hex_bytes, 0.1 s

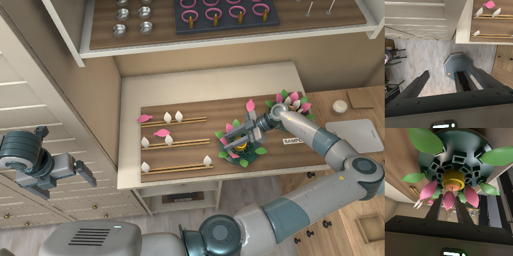R 100 1048 541, -75 66 -9, 11 0 -99, 38. L -396 798 267, 0 100 0, 97 0 26, 128. Base. Camera 1120, -4 86 50, 100 4 0

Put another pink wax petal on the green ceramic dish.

80A803812800800800B72800800800800800800000800800800
